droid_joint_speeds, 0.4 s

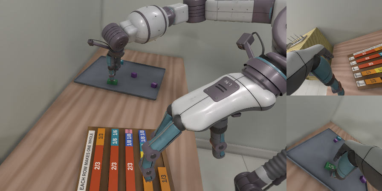R joints 98 53 -89 84 56 -104 136, 742 -490 56, 0 0 -100, -24 -97 0, 20, tips 21 30 153, 22 86 155, 8 54 93. L joints 82 57 -51 128 48 -96 66, 650 233 262, 0 0 -100, -98 -18 0, 119, tips 22 14 152, 30 -130 154, 6 -130 154. Torso joints 470. Base. Camera 799 489 543, -19 -84 -51, -98 15 13

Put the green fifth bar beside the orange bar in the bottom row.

[-0.06, 0.00, -0.01, -0.01, -0.07, 0.09, -0.02, 0.84, 0.000, 0.004, 0.000, 0.000, 0.000, 0.000, 0.000, 0.000, 0.000, 0.00, 0.00, 0.00, 0.00, 0.00, 0.00, 0.00, 0.00, 0.000, 0.000, 0.000, 0.000, 0.000, 0.000, 0.000, 0.000, 0.000, 0.000, 0.000, 0.000, 0.000]
